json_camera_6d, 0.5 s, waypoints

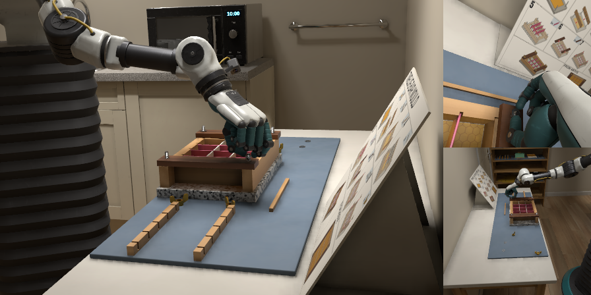R 53 23 1120, 4 97 24, 81 11 -57, 3, tips 17 33 107, 18 59 108, 6 44 67, -10 41 60, -21 40 55. Base. Camera 387, -4 -97 -24
{"arm": {"position": [0.053, 0.023, 1.120], "rotation": [0.580, -0.219, 0.785, 0.814, 0.108, -0.571], "gripper": 0.003, "thumb": [0.017, 0.033, 0.107], "index": [0.018, 0.059, 0.108], "middle": [0.006, 0.044, 0.067], "ring": [-0.010, 0.041, 0.060], "little": [-0.021, 0.040, 0.055]}, "base": [0.000, 0.000, 0.000]}

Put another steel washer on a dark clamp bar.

{"arm": {"position": [0.053, 0.029, 1.122], "rotation": [0.580, -0.219, 0.785, 0.814, 0.109, -0.571], "gripper": 0.000, "thumb": [0.017, 0.036, 0.105], "index": [0.018, 0.056, 0.106], "middle": [0.006, 0.044, 0.068], "ring": [-0.010, 0.041, 0.060], "little": [-0.021, 0.040, 0.054]}, "base": [0.000, 0.000, 0.000]}
